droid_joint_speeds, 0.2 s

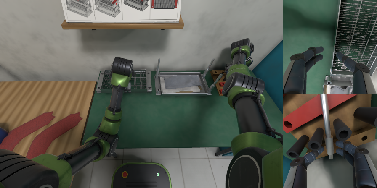R joints 27 65 27 -40 -77 -86, 727 -626 845, 22 -9 -97, 36 93 0, 31, tips 0 -24 145, 12 23 146, -12 24 147. L joints -19 22 113 -12 -97 -167, 574 77 881, 0 0 -100, 100 0 0, 33, tips 0 26 146, 12 -24 146, -12 -25 147. Torso joints 479. Base. Head 0 55. Camera 107 -2 1474, 57 0 -82, 0 -100 0

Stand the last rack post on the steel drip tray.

[0.00, 0.00, 0.00, 0.00, 0.00, 0.00, 0.76, 0.000, 0.008, 0.003, 0.000, -0.015, 0.000, 0.000, -0.013, 0.000, 0.00, 0.00, 0.00, 0.00, 0.00, 0.00, 0.73, 0.000, 0.000, 0.000, 0.000, 0.000, 0.000, 0.000, 0.000, 0.000, 0.000, 0.000, 0.000, 0.00, 0.00, 0.00]
